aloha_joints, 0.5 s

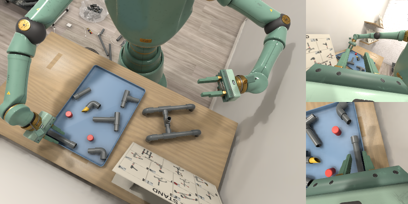R joints 80 39 -88 39 -80 73 -99, 642 -346 53, 21 47 -86, 91 -41 0, 32. L joints 67 71 -68 103 -22 58 -113, 490 202 315, 17 -98 0, -98 -17 0, 42. Torso joints 291. Base. Camera 802 -47 921, -37 11 -92, -3 99 12
[1.178, 1.234, -1.187, 1.791, -0.392, 1.015, -1.977, 0.38, 1.390, 0.681, -1.531, 0.686, -1.397, 1.269, -1.720, 0.29, 0.291, 0.000, 0.000, 0.000]

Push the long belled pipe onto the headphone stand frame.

[1.178, 1.234, -1.187, 1.791, -0.392, 1.014, -1.978, 0.38, 1.362, 0.636, -1.522, 0.637, -1.389, 1.244, -1.731, 0.29, 0.291, 0.000, 0.000, 0.000]
